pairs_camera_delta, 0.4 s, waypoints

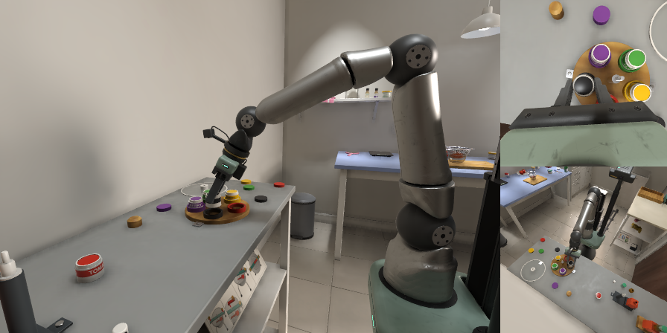R -101 78 663, -46 85 25, 14 -21 97, 41. Base. Camera 288, -1 -98 -21

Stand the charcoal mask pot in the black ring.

position x=-3 y=+5 z=+4 rotation rx=+0.0 ry=+0.4 rz=+0.1 grip=-9 | base forward=+0 left=+0 turn_left=+0.0
